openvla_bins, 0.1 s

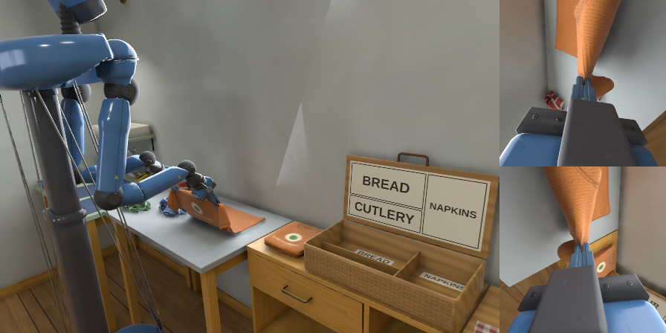R -149 157 1562, 47 65 60, 54 -75 38, 3. L -372 111 1788, 47 65 60, -55 74 -38, 3. Base. Camera 1547, -7 -96 -27

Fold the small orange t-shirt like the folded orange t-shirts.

123 138 125 128 128 128 5 123 138 125 128 128 128 3 128 128 128
